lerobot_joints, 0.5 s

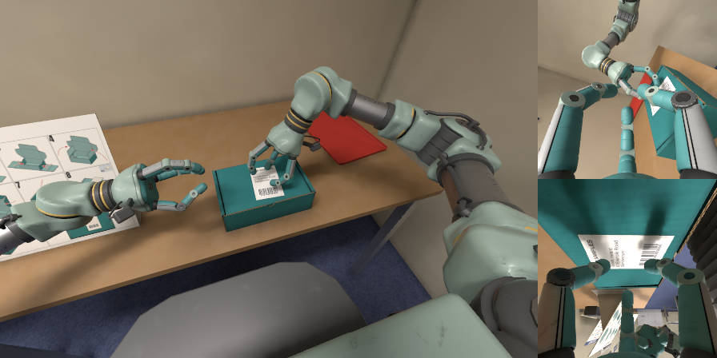R joints 75 46 -68 105 -112 95 61, 492 -138 919, 2 47 -88, -84 48 24, 51, tips 0 -34 147, 29 17 147, -29 17 146. L joints 66 51 -80 112 -20 36 124, 438 23 1010, -1 -100 2, -78 -1 -63, 32, tips 0 24 147, 20 -12 146, -21 -12 147. Torso joints 304. Base. Head -17 47. Camera 102 -24 1338, 64 -20 -74, -30 -95 0
{"right_j1.pos": 75.0, "right_j2.pos": 45.8, "right_j3.pos": -67.8, "right_j4.pos": 105.2, "right_j5.pos": -111.7, "right_j6.pos": 94.8, "right_j7.pos": 60.9, "right_grip.pos": 36, "right_thumb_x.pos": 0.0, "right_thumb_y.pos": -33.7, "right_thumb_z.pos": 147.0, "right_index_x.pos": 28.7, "right_index_y.pos": 16.7, "right_index_z.pos": 146.6, "right_middle_x.pos": -28.6, "right_middle_y.pos": 16.7, "right_middle_z.pos": 146.3, "left_j1.pos": 65.6, "left_j2.pos": 51.5, "left_j3.pos": -79.7, "left_j4.pos": 112.1, "left_j5.pos": -19.9, "left_j6.pos": 35.9, "left_j7.pos": 124.5, "left_grip.pos": 22, "left_thumb_x.pos": 0.0, "left_thumb_y.pos": 23.6, "left_thumb_z.pos": 146.5, "left_index_x.pos": 20.3, "left_index_y.pos": -11.7, "left_index_z.pos": 146.1, "left_middle_x.pos": -21.3, "left_middle_y.pos": -12.1, "left_middle_z.pos": 146.8, "t1.pos": 304.0, "forward.pos": 0.0, "left.pos": 0.0, "turn_left.pos": 0.0, "pan.pos": -17.5, "tilt.pos": 47.4}

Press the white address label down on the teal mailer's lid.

{"right_j1.pos": 74.3, "right_j2.pos": 44.1, "right_j3.pos": -67.9, "right_j4.pos": 105.7, "right_j5.pos": -114.0, "right_j6.pos": 93.6, "right_j7.pos": 65.3, "right_grip.pos": 47, "right_thumb_x.pos": 0.0, "right_thumb_y.pos": -41.4, "right_thumb_z.pos": 147.0, "right_index_x.pos": 35.6, "right_index_y.pos": 20.7, "right_index_z.pos": 146.6, "right_middle_x.pos": -35.3, "right_middle_y.pos": 20.8, "right_middle_z.pos": 146.4, "left_j1.pos": 65.6, "left_j2.pos": 51.5, "left_j3.pos": -79.7, "left_j4.pos": 112.1, "left_j5.pos": -19.9, "left_j6.pos": 35.9, "left_j7.pos": 124.5, "left_grip.pos": 22, "left_thumb_x.pos": 0.0, "left_thumb_y.pos": 23.7, "left_thumb_z.pos": 146.5, "left_index_x.pos": 20.9, "left_index_y.pos": -11.7, "left_index_z.pos": 146.1, "left_middle_x.pos": -21.0, "left_middle_y.pos": -11.5, "left_middle_z.pos": 146.1, "t1.pos": 304.0, "forward.pos": 0.0, "left.pos": -0.1, "turn_left.pos": 0.0, "pan.pos": -17.4, "tilt.pos": 47.4}
